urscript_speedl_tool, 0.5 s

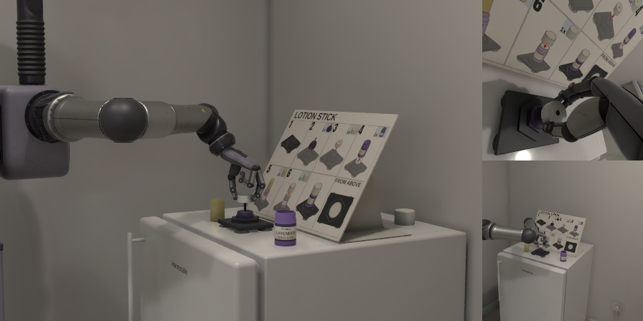R 11 244 1650, -1 100 0, 98 1 -19, 29, tips 13 16 104, 20 58 105, 6 58 105, -9 36 47. Base. Camera 320, 0 10 100, 100 0 0

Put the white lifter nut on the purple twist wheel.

speedl(in_tool([-0.005, -0.002, 0.005, 0.01, 0.01, 1.94]), a=5)
rq_move(211)
set_thumb([0.000, 0.000, 0.000])
set_index([0.000, 0.000, 0.000])
set_middle([0.000, 0.000, 0.000])
set_ring([0.000, 0.000, 0.000])
set_base([0.000, 0.000, 0.000])
